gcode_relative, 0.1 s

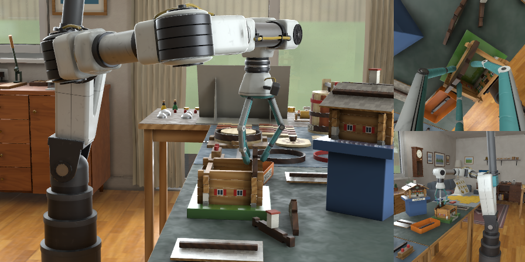R 493 -138 123, 1 -1 -100, -100 4 -1, 52, tips 0 -16 200, 35 20 199, -35 20 199. Base. Camera 432 -1606 425, -5 99 -16, 100 6 1

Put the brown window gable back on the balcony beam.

G91 G1 X0.0 Y-0.1 Z8.9 A0.0 B0.0 C0.0 S51.3
